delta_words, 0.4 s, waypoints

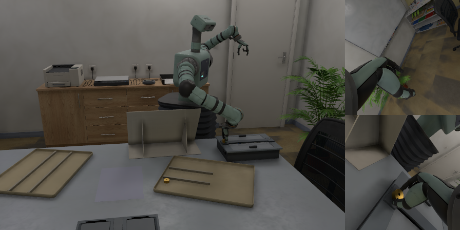R 300 650 1527, 0 100 0, -14 0 99, 15, tips 13 20 105, 13 58 105, 6 38 53. L 555 253 2309, 0 100 0, -92 0 39, 34, tips 12 -7 105, 12 -72 105, 5 -37 62. Base. Camera 742, 0 31 95, 100 0 0

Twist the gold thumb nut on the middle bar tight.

R right 0 open 8t499495499i500505500m500499506 L right 0 close 1t500501500i500499500m500500500 B500500500
